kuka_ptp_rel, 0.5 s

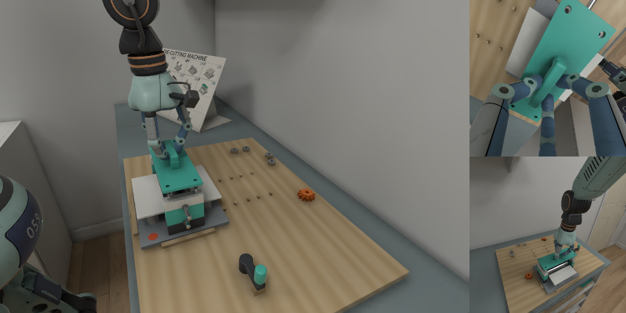R joints 9 9 130 4 30 168, 374 -52 1007, 10 1 -99, -99 0 -10, 21, tips 0 -16 149, 17 10 147, -17 10 147. Torso joints 313. Base. Camera 308 -504 1237, 37 79 -49, 91 -41 3

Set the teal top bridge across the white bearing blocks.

PTP_REL {A1 0.01, A2 1.12, A3 0.51, A4 0.22, A5 -1.63, A6 -0.26}
GRIP(6.8)
